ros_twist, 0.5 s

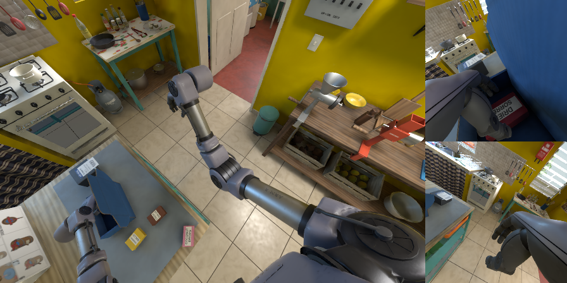R 645 -115 424, -6 13 -99, 94 33 -1, 36, tips 15 22 124, 23 72 125, 5 73 125, -13 73 122, -34 73 109. L 581 423 68, 3 -23 -97, -100 -9 -1, 73, tips 15 -2 125, 24 -91 126, 5 -90 125, -15 -91 122, -37 -91 108. Base. Camera 215 -33 913, 41 -24 -88, -51 -86 0

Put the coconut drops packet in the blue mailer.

right_twist: {linear: {x: 0.000, y: 0.000, z: 0.000}, angular: {x: 0.00, y: 0.00, z: 0.00}}
right_gripper: {position: 0.036}
right_thumb: {thumb_x: 0.000, thumb_y: 0.000, thumb_z: 0.000}
right_index: {index_x: 0.000, index_y: 0.000, index_z: 0.000}
right_middle: {middle_x: 0.000, middle_y: 0.000, middle_z: 0.000}
right_ring: {ring_x: 0.000, ring_y: 0.000, ring_z: 0.000}
right_little: {little_x: 0.000, little_y: 0.000, little_z: 0.000}
left_twist: {linear: {x: -0.036, y: 0.005, z: 0.165}, angular: {x: -0.21, y: -0.10, z: -0.44}}
left_gripper: {position: 0.074}
left_thumb: {thumb_x: 0.000, thumb_y: 0.000, thumb_z: 0.000}
left_index: {index_x: 0.000, index_y: 0.000, index_z: 0.000}
left_middle: {middle_x: 0.000, middle_y: 0.000, middle_z: 0.000}
left_ring: {ring_x: 0.000, ring_y: 0.000, ring_z: 0.000}
left_little: {little_x: 0.000, little_y: 0.004, little_z: 0.003}
cmd_vel: {linear: {x: 0.000, y: 0.000}, angular: {z: 0.000}}
